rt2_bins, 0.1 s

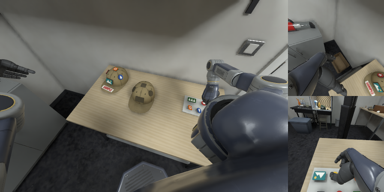R 223 -582 114, -43 -26 -87, -43 90 -6, 20, tips 15 23 124, 16 72 125, 6 43 75, -10 40 66, -22 39 59. L 760 267 315, 7 -64 -77, -79 -51 35, 96, tips 15 12 123, 21 -106 124, 4 -106 125, -13 -107 122, -28 -104 102. Base. Head -28 53. Camera 100 -36 696, 53 -28 -80, -47 -88 0

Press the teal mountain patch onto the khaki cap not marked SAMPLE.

0 125 120 121 130 132 142 201 128 128 128 128 128 128 128 128 128 128 128 128 128 128 128 128 128 128 128 128 128 0 128 128 128 128 128 128 128 128 128 128 128 128 128 128 128 128 128 128 128 128
